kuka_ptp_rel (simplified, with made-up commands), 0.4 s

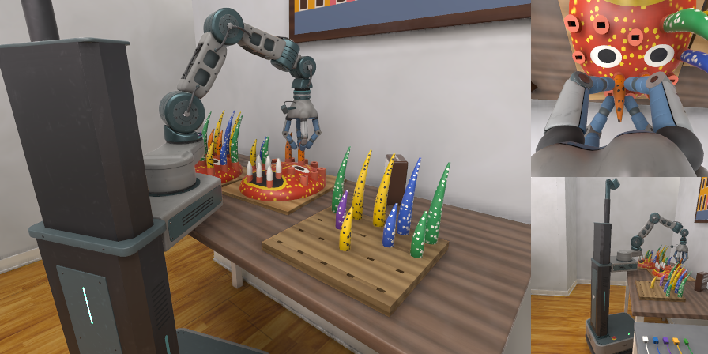R joints -17 60 25 94 -1 60 -66, 521 -228 947, 0 1 -100, 91 40 0, 28, tips 0 -24 157, 24 0 157, 0 23 157, -23 0 157. Torso joints 587. Base. Camera -567 -506 1203, 88 34 -32, 35 -94 -3

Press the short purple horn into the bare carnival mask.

PTP_REL {A1 1.57, A2 0.32, A3 -6.86, A4 -0.83, A5 0.66, A6 7.21, A7 -1.92}
GRIP(32.8)
SET_thumb({thumb_x 0.0, thumb_y -1.6, thumb_z 1.0})
SET_index({index_x 1.1, index_y 0.0, index_z 0.0})
SET_middle({middle_x 0.0, middle_y 2.0, middle_z 0.0})
SET_ring({ring_x -1.7, ring_y 0.0, ring_z 1.0})
